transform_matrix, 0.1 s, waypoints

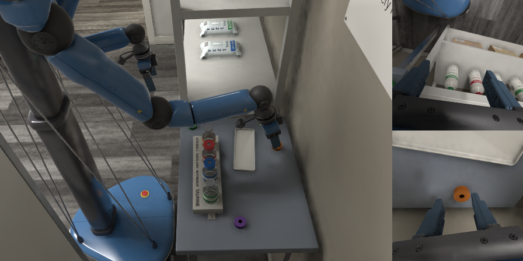R 660 -109 63, 31 6 -95, -20 98 0, 48. L 222 229 93, 15 0 -99, 0 100 0, 94. Base. Camera 390 -888 962, 0 68 -73, 100 -5 -4
right matrix: -0.932 -0.196 0.305 0.660 -0.186 0.981 0.062 -0.109 -0.312 0.001 -0.950 0.063; gripper: 0.048
left matrix: -0.989 0.003 0.150 0.222 0.004 1.000 0.003 0.229 -0.150 0.004 -0.989 0.093; gripper: 0.094
base: 0.000 0.000 0.000

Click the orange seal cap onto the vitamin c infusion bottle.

right matrix: -0.932 -0.185 0.311 0.674 -0.175 0.983 0.059 -0.103 -0.317 0.001 -0.948 0.054; gripper: 0.051
base: -0.001 0.000 0.000
